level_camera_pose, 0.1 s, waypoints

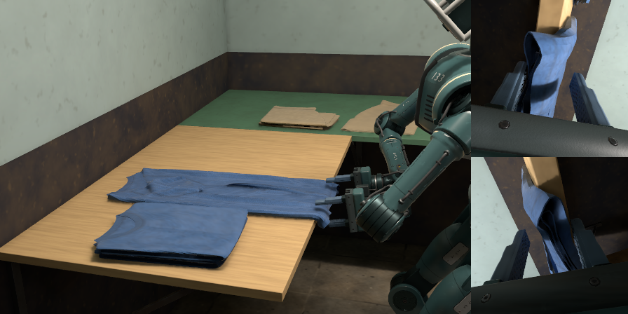R 269 685 1650, -96 17 23, 15 98 -8, 50. L 217 689 1494, -96 16 21, -15 -98 10, 51. Base. Camera 1489, -1 33 94, 100 3 0
R567671662404517523515598492050 L554672623404516521485402510051 B500500500

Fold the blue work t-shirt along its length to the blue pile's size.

R569671662404518523516598491044 L556671623404518520484402510044
